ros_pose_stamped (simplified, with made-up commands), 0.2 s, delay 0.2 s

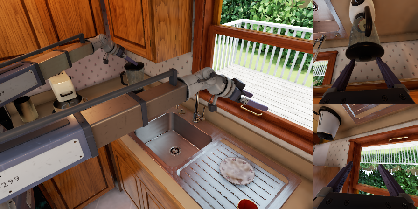R 881 -263 1170, 77 -39 -50, 45 89 0, 80. L 808 499 1123, 72 1 -69, -2 100 0, 67. Camera 239 -551 1582, 48 68 -55, 80 -60 -5
right_pose: {position: {x: 0.8808, y: -0.2626, z: 1.1698}, orientation: {x: 0.201, y: 0.842, z: -0.116, w: 0.488}}
right_gripper: {position: 0.0800}
left_pose: {position: {x: 0.8085, y: 0.4991, z: 1.1227}, orientation: {x: -0.009, y: 0.920, z: 0.003, w: 0.391}}
left_gripper: {position: 0.0673}

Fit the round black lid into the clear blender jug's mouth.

right_pose: {position: {x: 0.8807, y: -0.2625, z: 1.1699}, orientation: {x: 0.202, y: 0.842, z: -0.116, w: 0.487}}
left_pose: {position: {x: 0.7208, y: 0.4971, z: 1.1234}, orientation: {x: -0.009, y: 0.920, z: 0.004, w: 0.393}}
